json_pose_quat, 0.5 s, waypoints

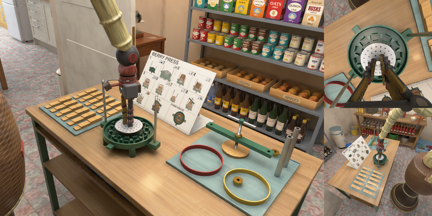R 585 113 104, 0 0 -100, 0 100 0, 14. Base. Camera 314 -773 678, 37 79 -48, 91 -40 4
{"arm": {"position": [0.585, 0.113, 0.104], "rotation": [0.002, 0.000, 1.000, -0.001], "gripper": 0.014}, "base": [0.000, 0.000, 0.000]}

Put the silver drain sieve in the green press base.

{"arm": {"position": [0.584, 0.113, 0.080], "rotation": [0.002, 0.000, 1.000, 0.000], "gripper": 0.000}}
